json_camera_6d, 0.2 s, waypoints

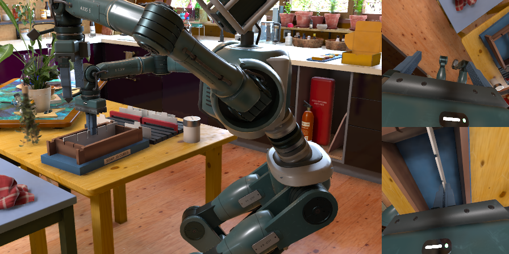R -351 15 1595, -1 96 28, -81 -17 56, 2. L -293 -99 1124, 0 96 29, 0 -29 96, 110. Base. Camera 564, 0 -96 -29
{"right": {"position": [-0.351, 0.015, 1.595], "rotation": [-0.581, 0.220, -0.784, -0.814, -0.170, 0.556], "gripper": 0.002}, "left": {"position": [-0.293, -0.099, 1.124], "rotation": [-1.000, 0.001, 0.005, 0.005, -0.292, 0.956], "gripper": 0.110}, "base": [0.000, 0.000, 0.000]}

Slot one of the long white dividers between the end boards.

{"right": {"position": [-0.350, 0.017, 1.594], "rotation": [-0.580, 0.231, -0.781, -0.814, -0.174, 0.554], "gripper": 0.000}, "left": {"position": [-0.293, -0.099, 1.124], "rotation": [-1.000, 0.001, 0.005, 0.005, -0.293, 0.956], "gripper": 0.110}, "base": [0.000, 0.000, 0.000]}
